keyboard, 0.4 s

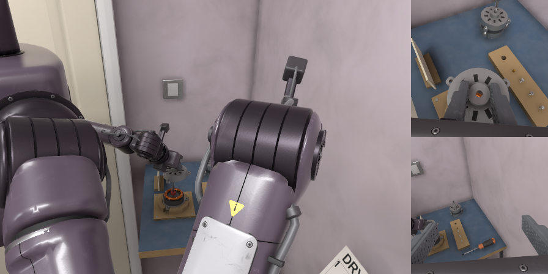R 126 202 471, 19 33 92, 98 3 -22, 110. L -101 528 887, 30 71 64, 91 -1 -42, 27. Base. Camera 707, 1 42 91, 100 -1 0

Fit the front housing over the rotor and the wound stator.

R> d1 L> a7 f21 w2 x27
